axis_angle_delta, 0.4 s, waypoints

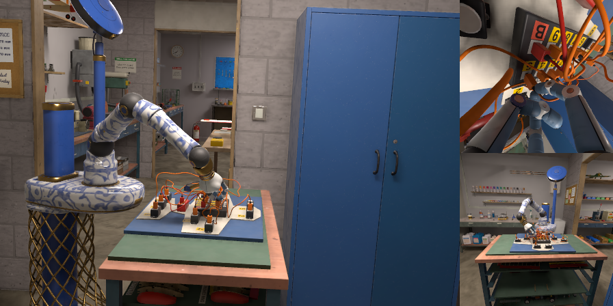R 597 19 104, 4 66 -75, -4 75 66, 13, tips 0 27 100, 8 2 141, -8 2 141. Base. Camera 1230 -1572 555, -34 93 -15, 93 35 4

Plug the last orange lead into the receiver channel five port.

position: 0.0 0.0 -0.8; rotation: -0.74 0.67 0.02 0.1; gripper: 0.0; thumb: 0.0 0.0 -0.1; index: -1.3 -0.3 -0.7; middle: 1.3 -0.3 -0.7
base: 0.0 0.0 0.0
